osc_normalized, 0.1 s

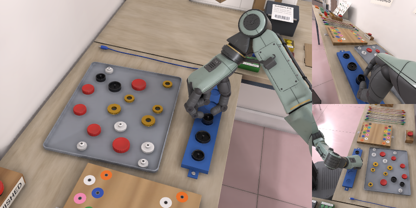R 354 -281 24, -3 21 -98, 97 26 3, 10, tips 22 35 129, 24 75 131, 8 53 80, -14 50 71. Camera 563 356 681, -8 -72 -69, -100 6 5

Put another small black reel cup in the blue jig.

[0.001, -0.001, -0.010, 0.000, 0.000, 0.000, 0.89, 0.000, 0.000, 0.000, 0.000, 0.000, 0.000, 0.000, 0.000, 0.000, 0.000, 0.000, 0.000]
